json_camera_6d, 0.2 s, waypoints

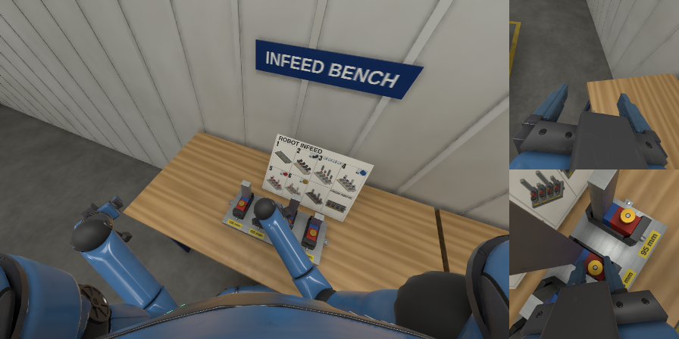R 141 223 793, 47 41 78, 31 75 -58, 35. L -517 137 632, -56 -9 82, 68 -61 40, 94. Base. Camera 851, 0 -61 -80
{"right": {"position": [0.141, 0.223, 0.793], "rotation": [0.824, -0.517, -0.231, 0.308, 0.752, -0.583], "gripper": 0.035}, "left": {"position": [-0.517, 0.137, 0.632], "rotation": [-0.465, -0.787, -0.406, 0.683, -0.610, 0.401], "gripper": 0.094}, "base": [0.000, 0.000, 0.000]}

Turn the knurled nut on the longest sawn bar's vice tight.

{"right": {"position": [0.141, 0.223, 0.793], "rotation": [0.692, -0.718, -0.071, 0.607, 0.633, -0.481], "gripper": 0.035}, "left": {"position": [-0.516, 0.137, 0.631], "rotation": [-0.464, -0.787, -0.406, 0.683, -0.610, 0.401], "gripper": 0.094}, "base": [0.000, 0.000, 0.000]}
